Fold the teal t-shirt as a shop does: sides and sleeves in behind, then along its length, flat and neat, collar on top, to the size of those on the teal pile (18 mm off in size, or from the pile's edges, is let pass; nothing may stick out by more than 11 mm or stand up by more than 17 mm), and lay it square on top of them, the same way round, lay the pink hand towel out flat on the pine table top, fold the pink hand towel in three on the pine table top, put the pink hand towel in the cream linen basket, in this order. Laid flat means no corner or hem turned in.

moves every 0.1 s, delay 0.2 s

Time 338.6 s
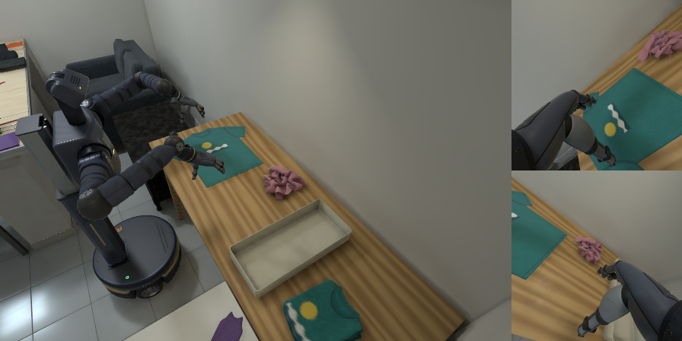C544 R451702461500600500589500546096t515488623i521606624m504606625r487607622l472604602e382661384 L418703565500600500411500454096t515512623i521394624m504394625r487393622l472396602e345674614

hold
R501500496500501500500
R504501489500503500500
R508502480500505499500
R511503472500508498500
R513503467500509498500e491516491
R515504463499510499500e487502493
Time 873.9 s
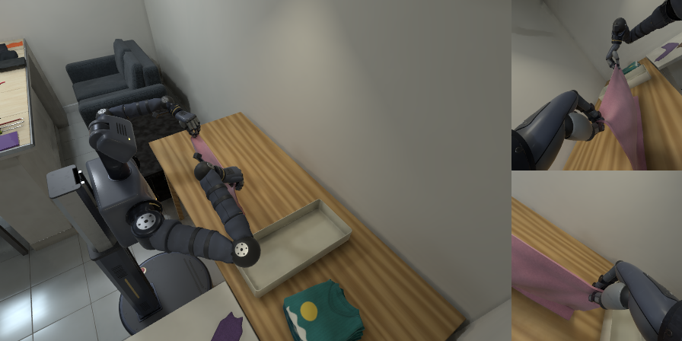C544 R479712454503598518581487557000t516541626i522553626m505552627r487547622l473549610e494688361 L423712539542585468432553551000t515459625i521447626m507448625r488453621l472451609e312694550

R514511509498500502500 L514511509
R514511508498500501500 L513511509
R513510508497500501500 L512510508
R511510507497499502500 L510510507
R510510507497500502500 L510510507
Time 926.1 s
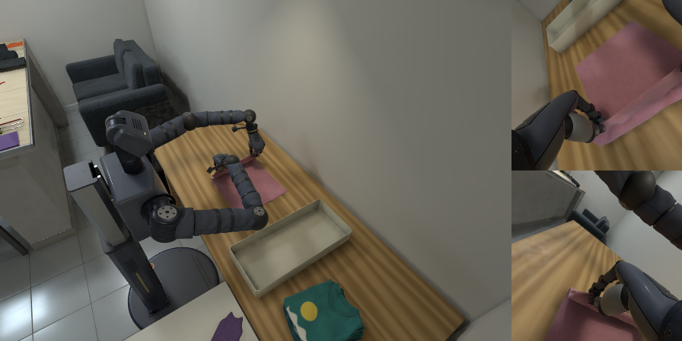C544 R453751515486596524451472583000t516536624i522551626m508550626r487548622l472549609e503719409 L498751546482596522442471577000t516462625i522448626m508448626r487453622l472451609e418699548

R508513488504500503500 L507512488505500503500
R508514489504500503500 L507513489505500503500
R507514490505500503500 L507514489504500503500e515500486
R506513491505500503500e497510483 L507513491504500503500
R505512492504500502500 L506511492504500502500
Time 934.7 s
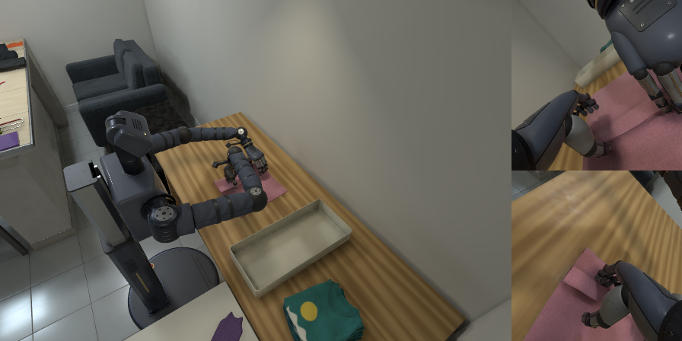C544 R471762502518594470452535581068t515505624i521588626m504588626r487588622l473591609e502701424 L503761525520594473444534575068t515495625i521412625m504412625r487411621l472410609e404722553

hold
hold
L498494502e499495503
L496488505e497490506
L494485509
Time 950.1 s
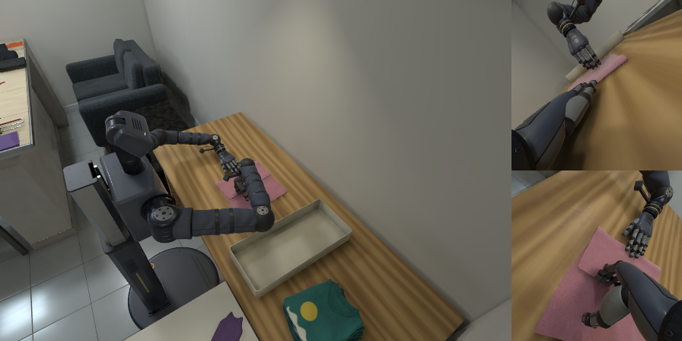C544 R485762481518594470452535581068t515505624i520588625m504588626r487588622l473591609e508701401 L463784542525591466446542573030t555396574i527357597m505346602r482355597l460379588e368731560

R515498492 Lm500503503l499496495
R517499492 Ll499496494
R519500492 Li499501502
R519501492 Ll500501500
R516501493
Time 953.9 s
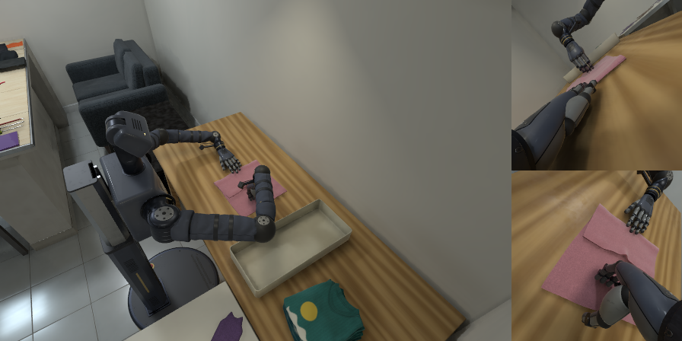C544 R502765473517594471452534581068t515505624i521588625m504589626r487588622l473591609e508702391 L461783547522591466449541576030t555396574i527356597m504347602r482355597l460378585e369730560

R493490502
R488492504i500499501 Lm500502502r500501502
R484495506 Lm500501501
R480497507i500499500m501500500 Lr499501502
R477498509 Lm500502502
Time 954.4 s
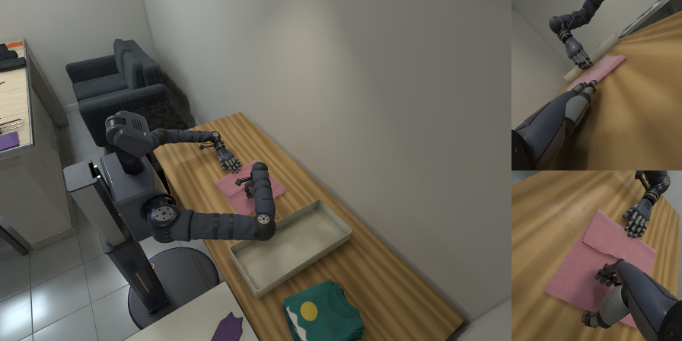C544 R498761474517594470452535581068t515505624i521589625m503588626r487588622l473591609e508700392 L461783547522591466449541576030t555396574i527357597m505347602r483355597l460378585e369730560

R476498510 Lr499501501
R475499511 Lr499500500
R475500511
R476500511 Lm499502502r499501501
R479502510e498499516 Lr500501501
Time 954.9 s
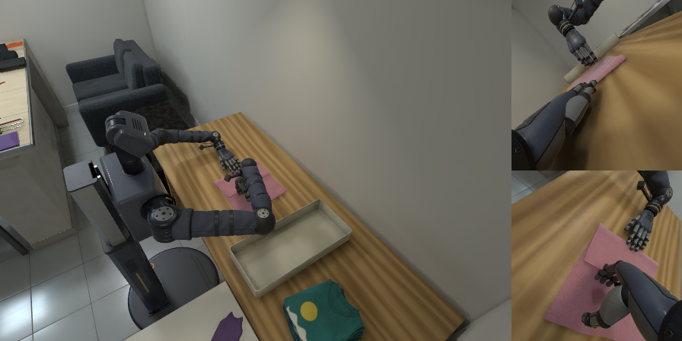C544 R486759479518594470452535581068t515505624i521588625m504588626r487588622l473591609e508700398 L461783547522591466449541576030t555396574i527357597m505347602r483355598l460378585e369730560

R482504508e498498514
R486505507
R490505505 Li500501500
R494504503
R498502501
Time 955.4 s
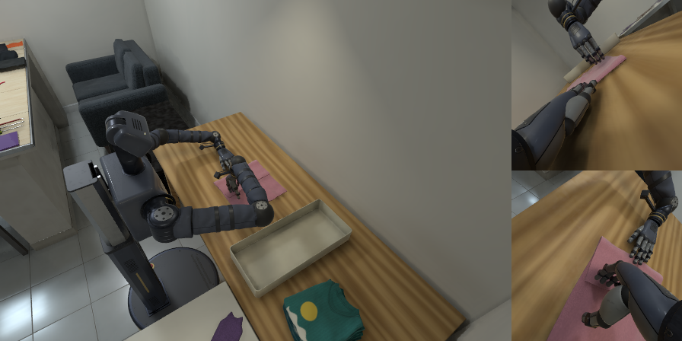C544 R475761484518594470452535581068t515505624i521588625m504588626r487588622l473591609e507700406 L461783547522591466449541576029t555396574i527357597m504347602r482355597l460378585e369730560

Lm500501501
R500500500 Li500501502
Lr500501500
R500501500
R500502500 Li500500501
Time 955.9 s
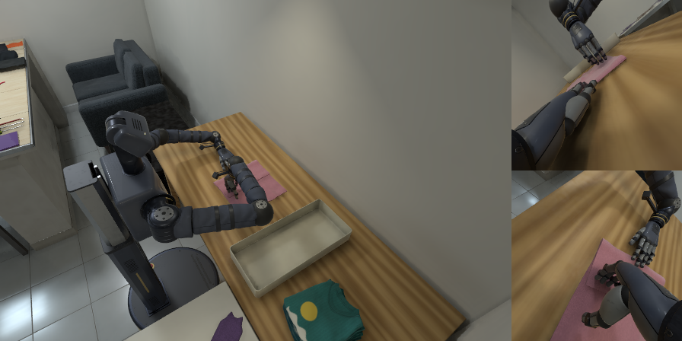C544 R473762484517594470452535581068t515505624i521588625m504588626r487588622l473591609e507701407 L461784547522591466449541576029t555396574i527357597m504347602r482355597l460378585e369730560

R500503500 Lr500501501
R500504500 Lm500502502
R500504500
R500503500 Li500501500
R498502500 Li500500499
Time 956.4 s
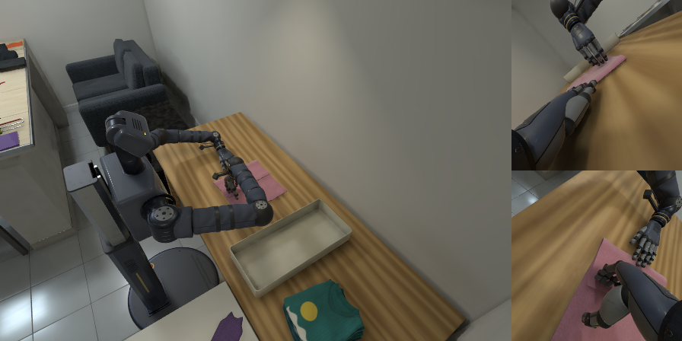C544 R473763484518594470452535581068t515505624i521588625m504588626r487588622l473591609e507701407 L461784547522591466449541576030t555396574i527356597m504347602r482355597l460378585e369730560

R496502500i500501500 Li500501500m500501502
R495502500 Lr500501502
R494501501m499501500
R494501500m499502500
R495501500 Li500500501
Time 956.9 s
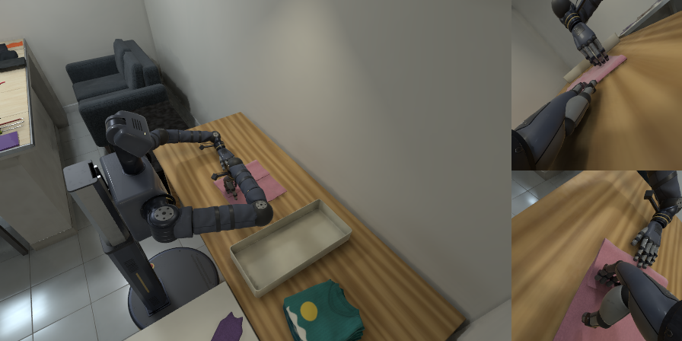C544 R471764485517594470453535581067t515505624i521587625m504587625r487588622l473591609e507702408 L461784547522591466449541576030t555396574i527357596m504346602r482355597l460378585e369730560

R496501500i500502501
Rm500502500
Ri501502500 Lr501501501
R499501500
Ri501503500m501502500
Ri501503500
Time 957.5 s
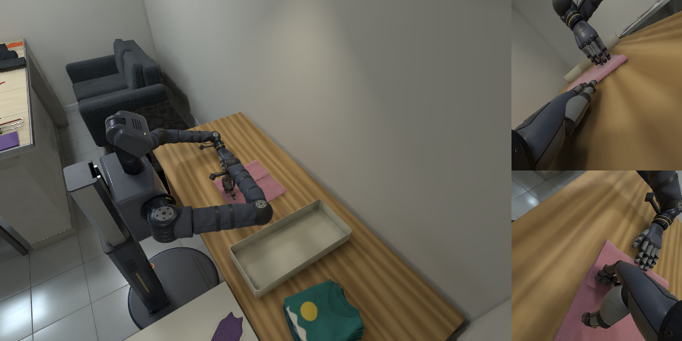C544 R470764485518594470452535581067t515505624i520587626m503588625r487588622l473591609e506702409 L461783547522591466449541576030t555396574i527356597m504346602r482355598l460378585e369730560

hold
R500499499t500507500i500495500m500494500r500493500l500493500 L500498500m500502501
R500493499t500512500i500490500m500488500r500489500l500488500 L500491500r500501500
R501486499500500500500t500511500i500490500l500493500 L500483500
R503481500501500501500t500504500i500496500m500495500l500496500 L500477500m500499500r500499499
R510479499503500502500t500503500i500497500m500498500 L501475499i500500499m500498499
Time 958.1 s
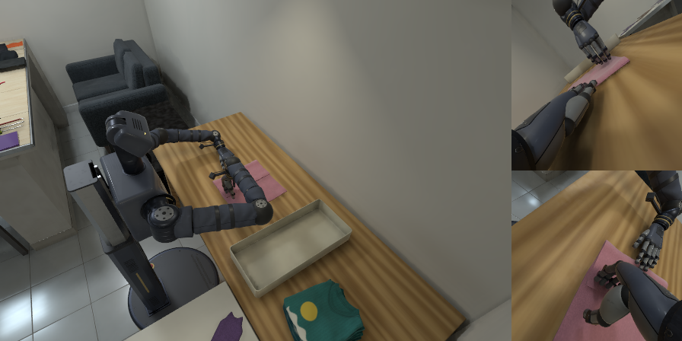C544 R469762485517594470452535581053t515513624i521581626m504580625r487580622l473581609e506701409 L461781547522591466449541576029t555396574i527357597m504348603r483356598l460378585e369730560

R525479499506500503500t500503500i500497500r500494500l500494500 L502476497e498488505
R538482500507500504500t500501500i500498500r500499500l500499500 L503477495
R543489501507500504500 L505478493501500500500
R542495503506500504500 L504479491502499501500
R540498505506499503500e500505493 L503479487504499503500
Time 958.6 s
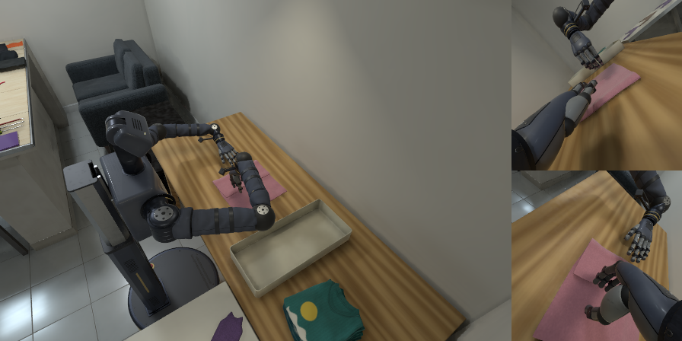C544 R482751485512597479451524584044t515518624i521576626m504576625r487575622l473577609e508699401 L462768546522592466449540576030t555396574i527357596m504347602r483355597l460378585e367724563

R539499507505499503500e500502497 L502478483505498503500
R539500507505500503500 L501478478505498503500
R538500508505500502500 L500479475504498504500
R535500509504499502500 L501480475504498503500
R530500509504499502500 L500484476503499502500
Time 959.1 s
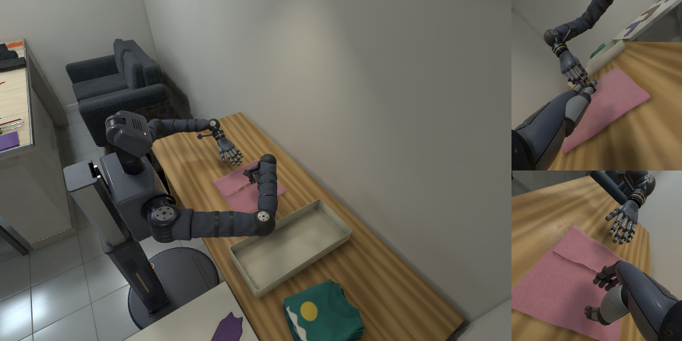C544 R504750489506599489449512585044t515517624i521576626m504576625r487576622l473578609e508702397 L463756536518595475445531577030t555396574i527357596m504347602r483355597l460378585e366718565

R523500507503500501500 L499488481502499502500
R515500505502500500500 L500492487502499501500
R507500502501500500500 L500496494
hold
hold
